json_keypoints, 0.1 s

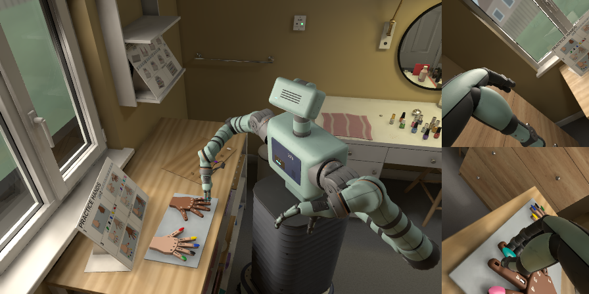R 336 -240 837, 2 3 -100, 55 84 3, 10, tips 12 27 105, 18 49 106, 3 51 105. L 355 363 1250, 38 -18 -91, -82 38 -42, 81, tips 13 10 103, 18 -89 104, 3 -90 105. Base. Camera 783 802 1930, -37 -73 -58, -88 47 -3
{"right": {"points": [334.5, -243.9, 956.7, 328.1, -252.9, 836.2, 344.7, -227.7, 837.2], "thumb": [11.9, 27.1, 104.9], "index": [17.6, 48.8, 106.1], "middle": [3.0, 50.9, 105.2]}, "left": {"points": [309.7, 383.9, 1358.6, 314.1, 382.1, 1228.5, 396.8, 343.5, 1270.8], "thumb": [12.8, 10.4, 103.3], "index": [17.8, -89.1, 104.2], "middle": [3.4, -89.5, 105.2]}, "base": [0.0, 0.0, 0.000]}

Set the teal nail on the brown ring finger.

{"right": {"points": [334.6, -245.3, 951.7, 330.9, -250.2, 831.4, 341.7, -233.4, 832.1], "thumb": [13.4, 33.8, 103.3], "index": [17.7, 44.5, 104.6], "middle": [3.2, 50.1, 104.7]}, "left": {"points": [309.8, 383.8, 1358.6, 314.1, 382.0, 1228.6, 396.9, 343.4, 1270.8], "thumb": [12.7, 10.3, 103.3], "index": [17.8, -89.1, 104.3]}}
